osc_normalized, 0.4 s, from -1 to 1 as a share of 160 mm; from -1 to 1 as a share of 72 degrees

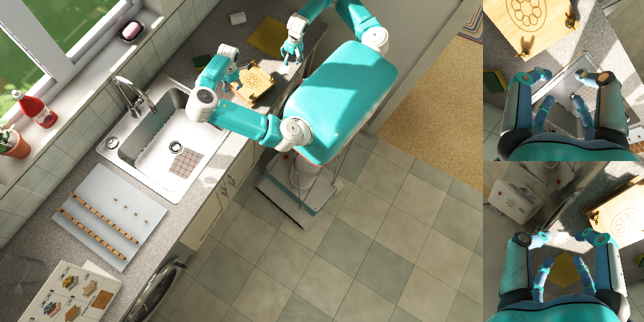R 318 -120 194, 1 1 -100, 99 14 2, 50, tips 0 -32 123, 31 0 123, 0 31 123, -32 0 123. L 426 167 196, 2 -3 -100, -98 -19 -2, 50, tips 0 32 123, 32 0 123, 0 -31 123, -31 0 123. Base. Camera -202 727 1438, 26 -24 -93, -73 -68 -3

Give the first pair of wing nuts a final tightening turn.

[-0.021, -0.046, 0.034, 0.000, 0.000, 0.000, 0.21, 0.000, 0.000, 0.000, 0.000, 0.000, 0.000, 0.000, 0.000, 0.000, 0.000, 0.000, 0.000, -0.045, 0.045, 0.031, 0.004, -0.001, 0.000, 0.20, 0.000, 0.000, 0.000, 0.000, 0.000, 0.000, 0.000, 0.000, 0.000, 0.000, 0.000, 0.000, 0.000, 0.000, 0.000]
